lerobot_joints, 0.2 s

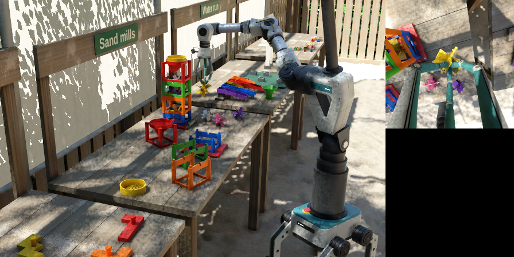R joints 59 130 -70 70 -58 83 -44, 169 -800 190, 0 0 -100, -97 22 0, 0, tips 0 -9 198, 4 2 199, -4 2 198. Torso joints 173. Base. Camera 1822 1374 903, -55 -76 -34, -81 59 0
{"j1.pos": 58.5, "j2.pos": 130.4, "j3.pos": -70.5, "j4.pos": 70.1, "j5.pos": -58.1, "j6.pos": 83.5, "j7.pos": -44.0, "grip.pos": 0, "thumb_x.pos": 0.0, "thumb_y.pos": -8.9, "thumb_z.pos": 197.7, "index_x.pos": 3.9, "index_y.pos": 2.0, "index_z.pos": 198.6, "middle_x.pos": -4.0, "middle_y.pos": 2.1, "middle_z.pos": 198.4, "t1.pos": 173.3, "forward.pos": 0.0, "left.pos": 0.0, "turn_left.pos": 0.0}

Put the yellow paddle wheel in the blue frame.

{"j1.pos": 57.1, "j2.pos": 136.2, "j3.pos": -66.7, "j4.pos": 83.0, "j5.pos": -56.4, "j6.pos": 82.3, "j7.pos": -30.1, "grip.pos": 7, "thumb_x.pos": 0.0, "thumb_y.pos": 4.5, "thumb_z.pos": 192.7, "index_x.pos": -14.4, "index_y.pos": -8.5, "index_z.pos": 189.3, "middle_x.pos": 14.9, "middle_y.pos": -8.4, "middle_z.pos": 189.0, "t1.pos": 173.3, "forward.pos": 0.0, "left.pos": 0.2, "turn_left.pos": 0.0}
